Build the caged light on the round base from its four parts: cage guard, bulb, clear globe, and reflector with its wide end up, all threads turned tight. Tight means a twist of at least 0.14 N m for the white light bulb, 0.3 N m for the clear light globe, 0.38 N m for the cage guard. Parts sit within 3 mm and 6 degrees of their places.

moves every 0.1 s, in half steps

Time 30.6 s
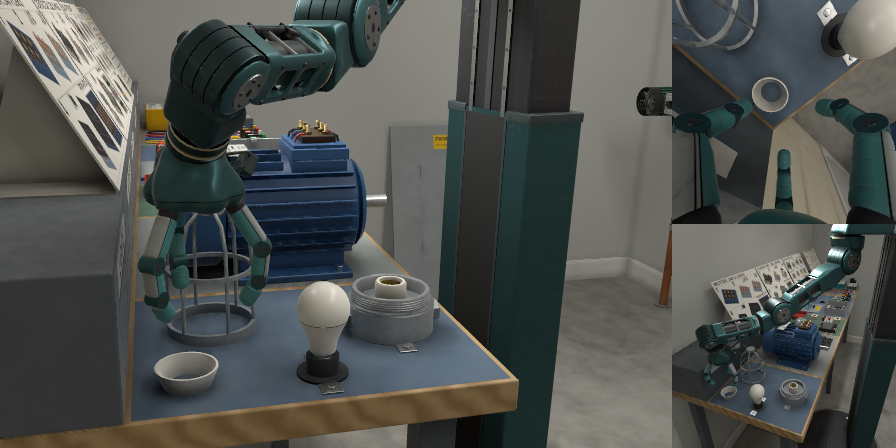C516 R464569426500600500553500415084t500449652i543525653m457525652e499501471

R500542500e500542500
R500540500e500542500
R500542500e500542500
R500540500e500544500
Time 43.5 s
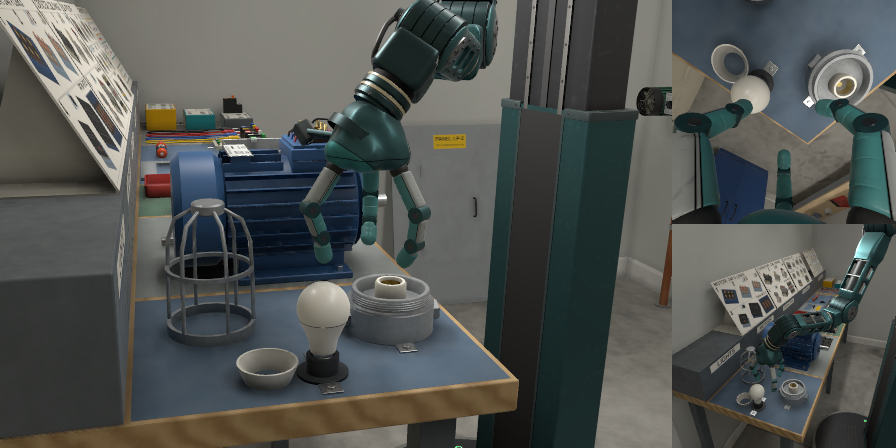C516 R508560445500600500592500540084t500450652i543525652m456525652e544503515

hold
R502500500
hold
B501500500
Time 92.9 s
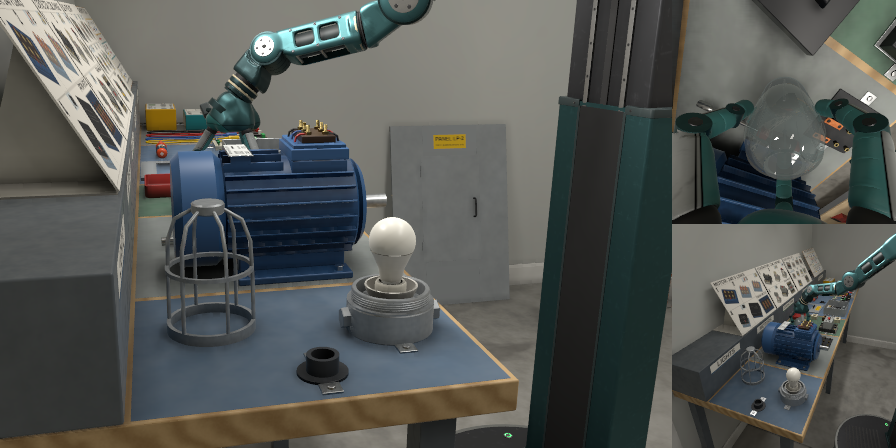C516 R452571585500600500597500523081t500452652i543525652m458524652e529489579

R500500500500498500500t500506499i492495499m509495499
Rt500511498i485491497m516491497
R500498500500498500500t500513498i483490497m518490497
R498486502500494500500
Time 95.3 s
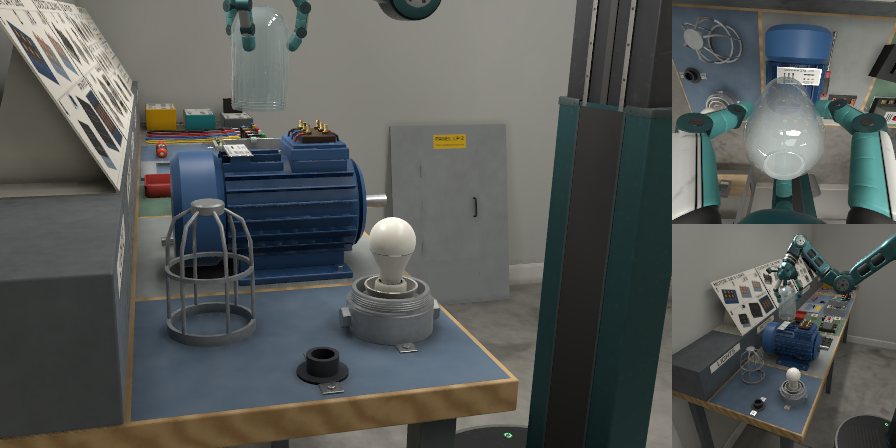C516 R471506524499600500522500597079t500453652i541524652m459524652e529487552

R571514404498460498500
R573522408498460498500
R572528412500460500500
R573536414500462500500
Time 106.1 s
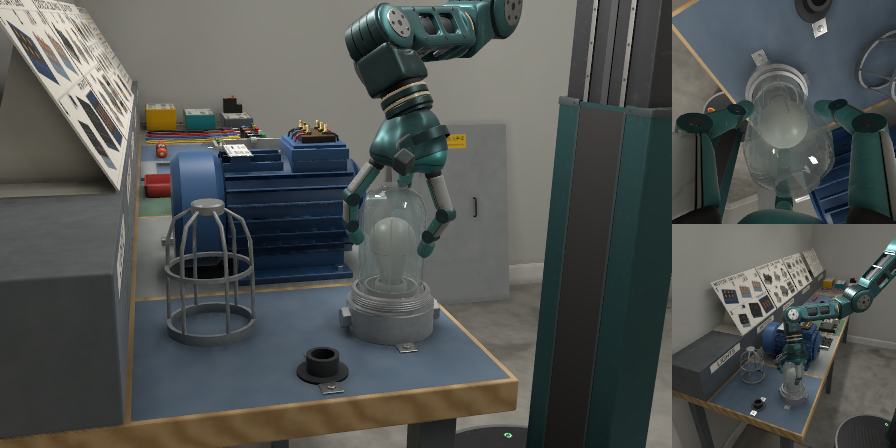C516 R518564470489599512430483570079t500452652i542524652m459524652e554494526

R496500499498606502500
R496500499498606502500
R496500499500604502500
R496500499500602502500
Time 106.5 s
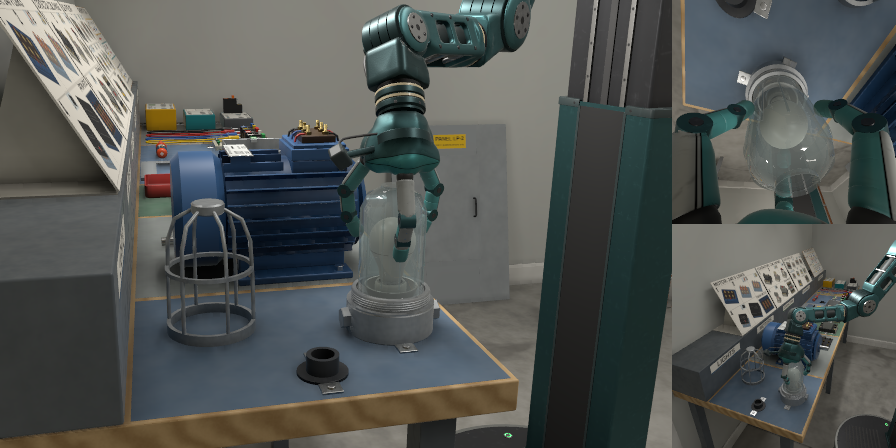C516 R518564470500599517497483599079t500452652i542524652m459524652e558498529

R496500499498586502500
R496500501498564502500
R498500500500536502500
hold
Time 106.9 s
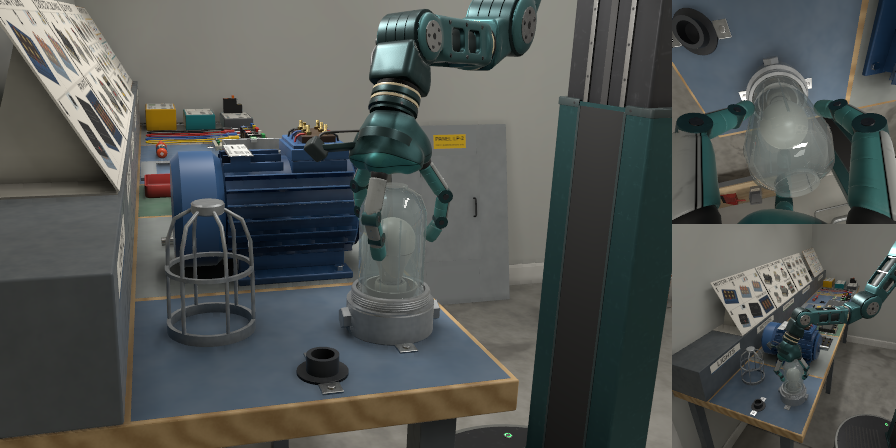C516 R518564470507599514543484589079t500453652i542524652m459524652e561499530

hold
R498498500
Rt500508499i488494498m512494498
R498500500500498500500t500503500i496498500m504498500
R498500500500494500500t500499500i501500500m499500500
R498500500502492500500t500499500i501501500
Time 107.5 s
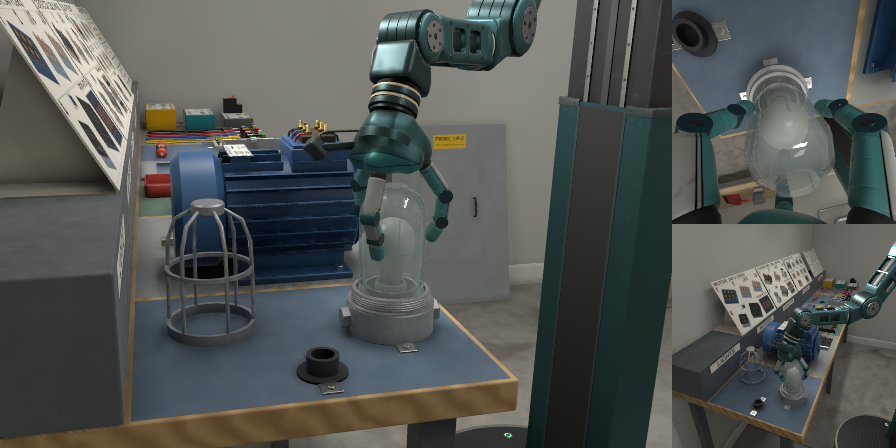C516 R518564470506599514542485589081t500452652i543525653m457525652e561499530

R498500500502488500500t500498500i501501500m499501500
R500500500502472500500t500497500i502501500m499501500
R502500502502452500500t500495500i504502500m497502500
R503500504502426500500
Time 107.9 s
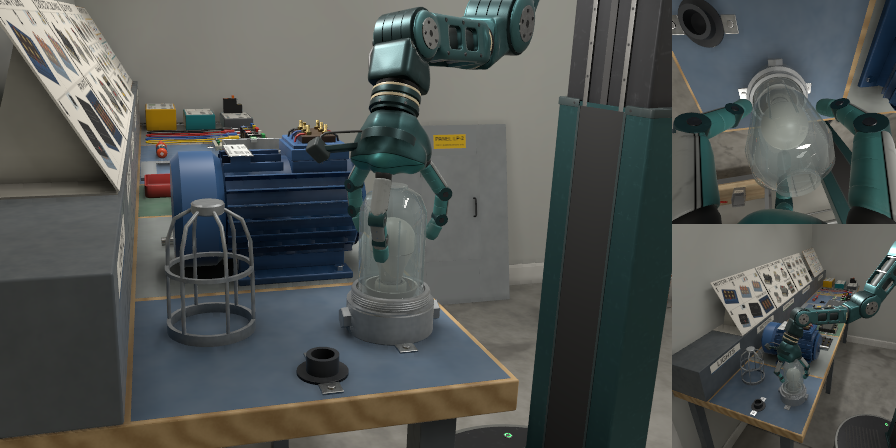C516 R517564470503599516525483595087t500449652i545526653m455526652e560499530

R505500503500406498500t500497500
R502500500500396498500
R502500500500394500500
R502500500500392500500
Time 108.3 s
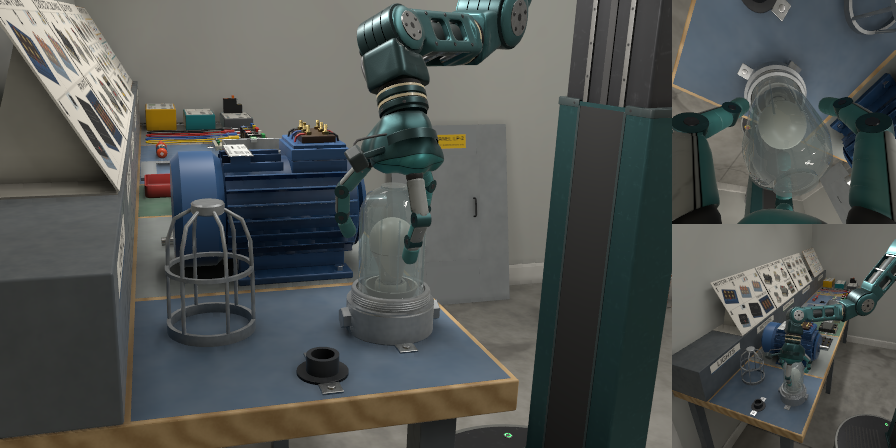C516 R518564470492599515458483589092t500446652i547527653m453527652e556496528

R502500502500394500500
R500500502502394500500
R500500502502394500500
R500498500502394498500
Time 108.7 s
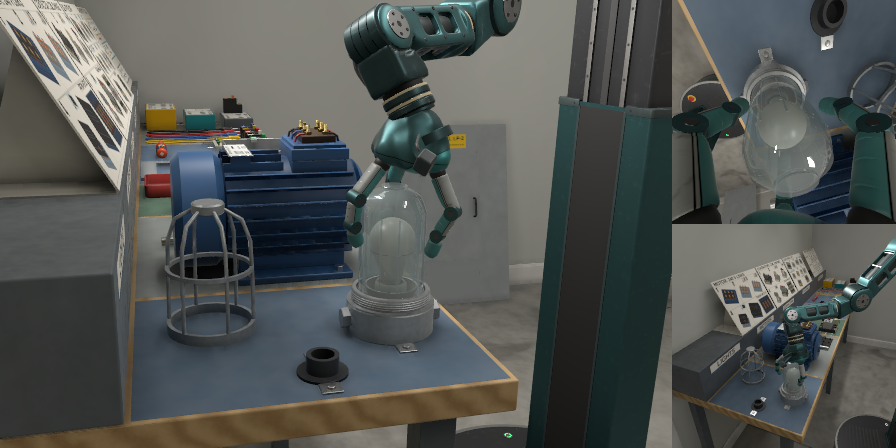C516 R518564470484598507412482544092t500446652i547527653m453527652e552491523

R500500502502394498500
R500500502502396500500
R500500502500396500500
R500498500500394500500
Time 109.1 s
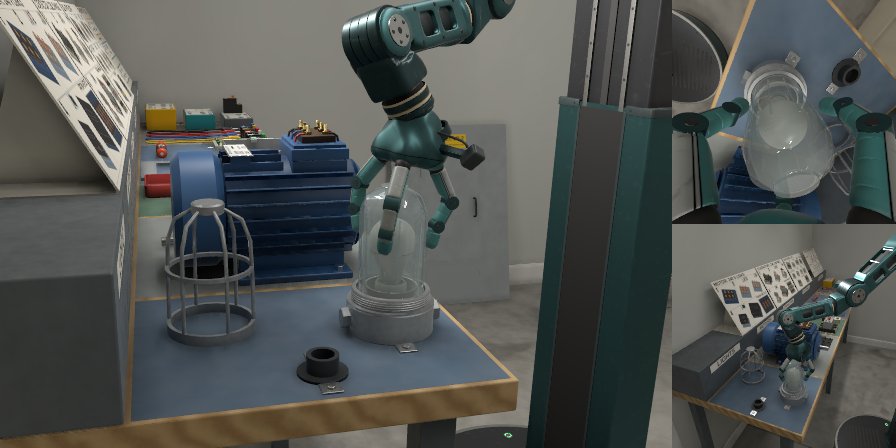C516 R518564470484598494409483463092t500446652i547527653m453527652e550486518

R498498500502394500500
R498500500502394500500
R498500500502394500500
R500500500500394500500
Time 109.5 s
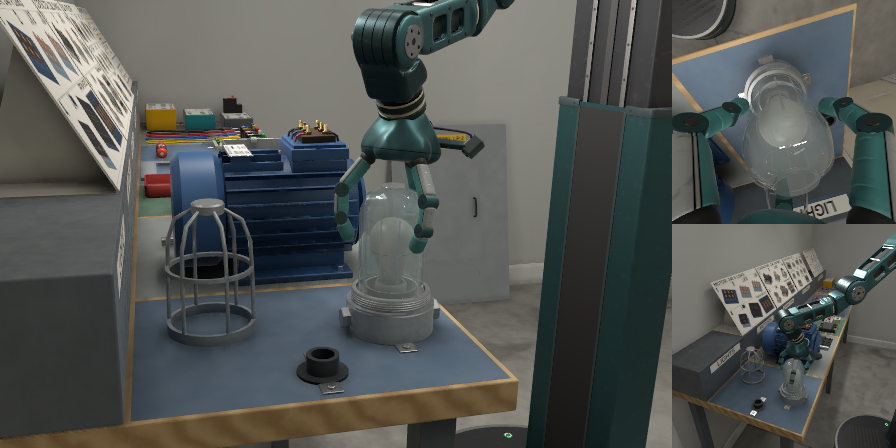C516 R517564470493599485459483411092t500446652i547527653m453527652e550483514

R500500500500394502500
R500500502500394502500
R498498500502398502500
R500500500502414500500
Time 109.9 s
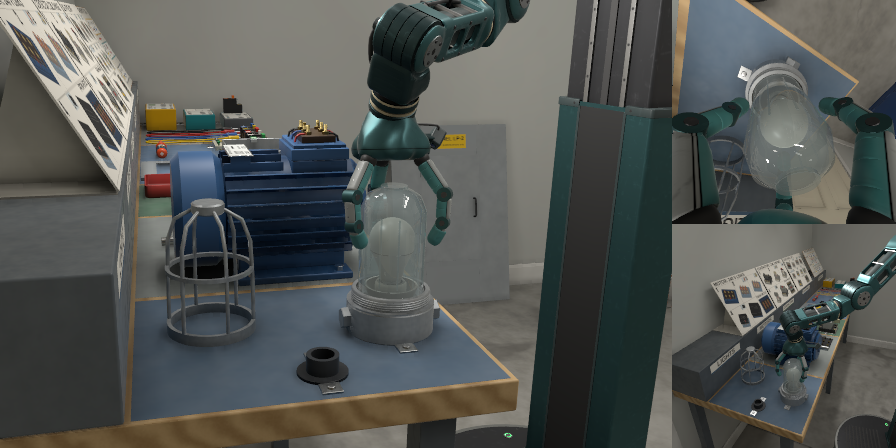C516 R517564470505599484531483406092t500446652i547527653m453527652e555488517

R500500500500436500500
R500500500500464502500
hold
hold
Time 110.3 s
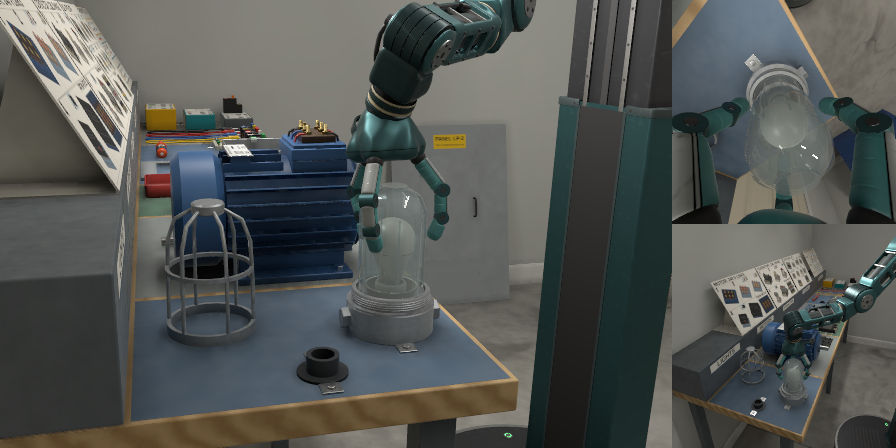C516 R518564470509599487558484420092t500446652i547527653m453527652e557490518

hold
R500500500500504498500t500506500i495497500m505497500
R500500500500506498500t500511500i490494500m510494500
R500500500500506500500t500503500i497498500m504498500
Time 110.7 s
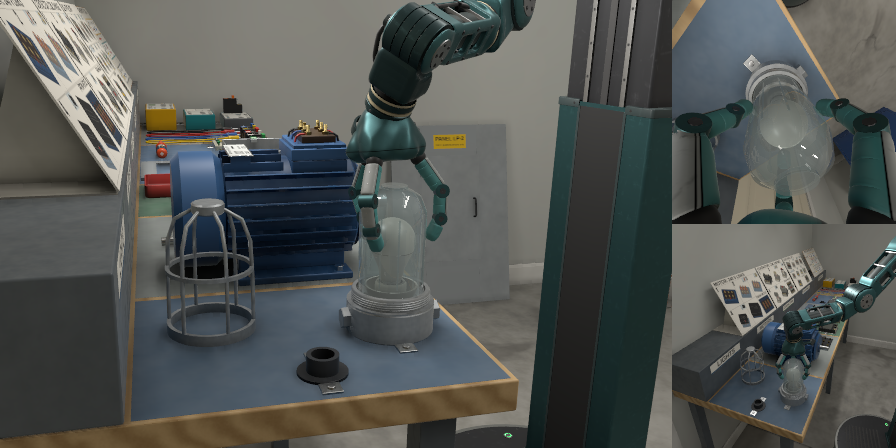C516 R518564470509599487555484418081t500451653i543525653m458524652e557490518

R500500500500510500500t500506499i492495499m508495499
R500500500500528500500t500510498i486492497m512493498
R500500500500550500500t500513498i483490497m515492497
R502500500498576500500
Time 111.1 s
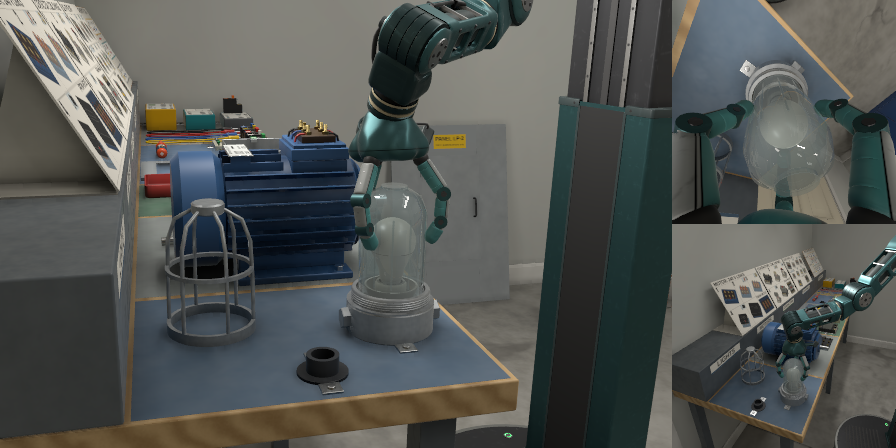C516 R518564470505599485533484407079t500452652i542524652m460523652e556488517

R502500500498598500500
R502500500498610500500i485491497
R502500498500612498500i485491497
R502500498500612498500
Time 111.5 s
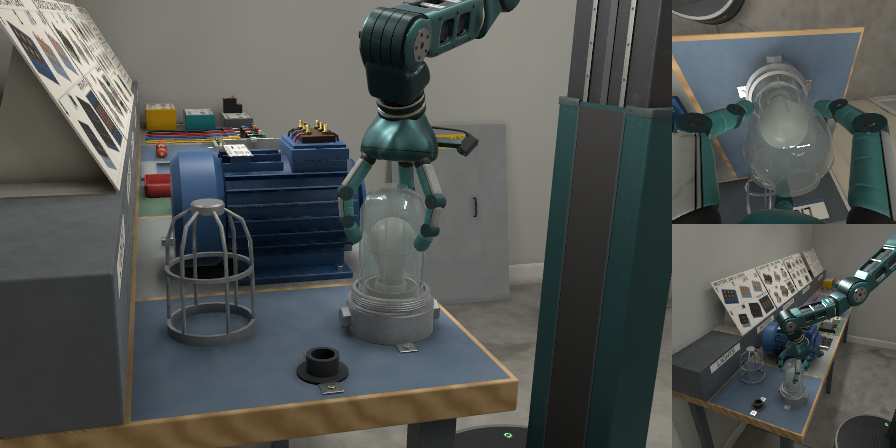C516 R518564470493599485459484410079t500452652i542524652m460523652e551484514

R502500498498612500500
R501500496498612500500
R499500496498612500500
R499500496498612500500
